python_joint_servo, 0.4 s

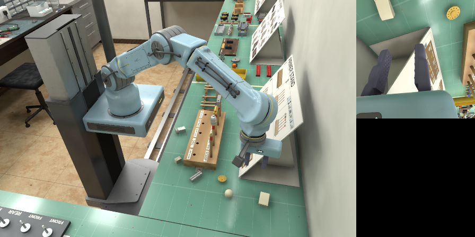R joints 31 53 -3 59 -21 81 -139, 618 -354 135, -1 0 -100, -99 13 1, 36. Torso joints 484. Base. Camera 587 -936 743, -23 76 -61, 97 23 -7
arm.servo_j([0.542, 0.921, -0.051, 1.029, -0.364, 1.418, -2.434])
arm.gripper.move(0.036)
torso.move(0.484)
base.move(0.000, 0.000, 0.000)

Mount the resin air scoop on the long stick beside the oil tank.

arm.servo_j([0.550, 1.151, -0.047, 0.736, -0.389, 1.490, -2.457])
